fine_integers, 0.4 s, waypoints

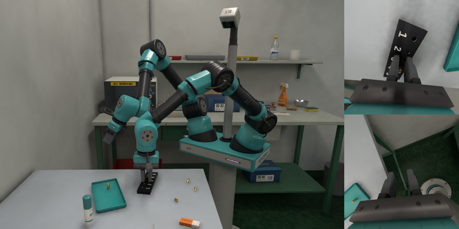R 657 -284 117, 24 -44 -87, -88 -47 0, 28. L 700 -12 30, 0 -1 -100, 60 -80 1, 16. Camera 1369 606 526, -78 -57 -25, -60 80 1
65694,-28390,11730,23994,-14432,6452,2800,70009,-1211,2959,29734,9934,-52,1551

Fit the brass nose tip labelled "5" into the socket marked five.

65697,-28398,11728,23994,-14432,6452,2800,69988,-1205,2736,29726,9942,-49,0
